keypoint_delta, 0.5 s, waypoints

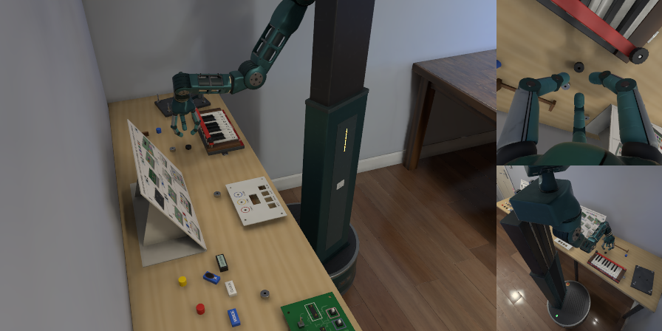R -276 866 1478, 0 100 0, 31 0 -95, 36, tips 0 -26 152, 23 13 153, -23 13 152. Base. Camera 954, -2 58 82, 100 3 0

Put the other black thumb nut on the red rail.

R501570504501500495498499506t500503501i498499500m502499500 B500500500
